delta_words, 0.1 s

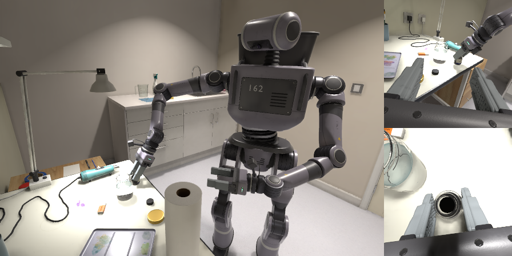R -254 522 801, -45 84 -31, -54 2 84, 40. L 86 408 630, -97 1 26, 26 0 97, 71. Camera 566, 1 33 94, 100 -3 0

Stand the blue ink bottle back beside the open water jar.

R down 1 near 1 tipaway 0 open 19 L right 0
